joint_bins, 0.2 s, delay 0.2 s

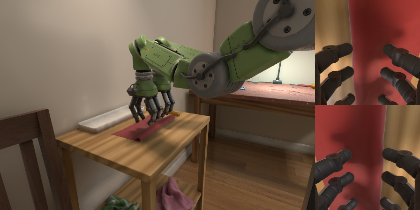R joints -18 -12 56 63 131 136 -32, 468 -59 58, 0 4 -100, -100 0 0, 39, tips 18 -28 146, 18 27 146, -18 28 147, -18 -28 147. L joints -22 -9 52 64 53 -136 -106, 467 36 57, 0 -3 -100, 100 0 0, 39, tips 19 27 147, 18 -27 146, -18 -27 146, -18 27 147. Torso joints 708. Base. Camera 78 572 298, 51 -81 -27, -85 -53 -1

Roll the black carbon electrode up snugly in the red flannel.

128 127 129 129 127 129 127 80 128 128 128 128 128 128 128 128 128 128 128 128 128 127 129 129 128 127 129 80 128 128 128 128 128 128 128 128 128 128 128 128 128 128 128 128
